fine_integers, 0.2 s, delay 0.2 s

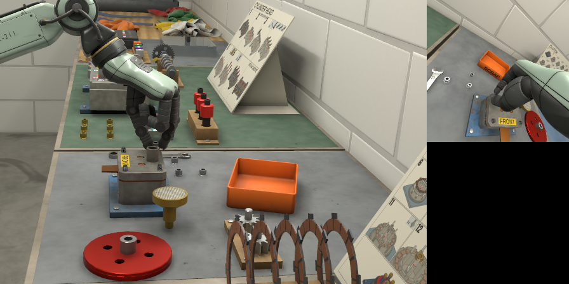R 501 244 94, 7 1 -100, 99 13 7, 0, tips 19 43 148, 22 70 150, 8 53 82, -14 49 74. Camera 911 -761 452, -27 91 -31, 95 30 5
50124,24436,9406,20372,23276,807,0,1931,4282,14804,2163,6976,14989,794,5290,8189,-1355,4854,7353

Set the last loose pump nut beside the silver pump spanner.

50152,25144,11068,20162,23456,853,33,2034,5272,14489,2328,5911,14643,799,5299,7657,-1359,5038,6863
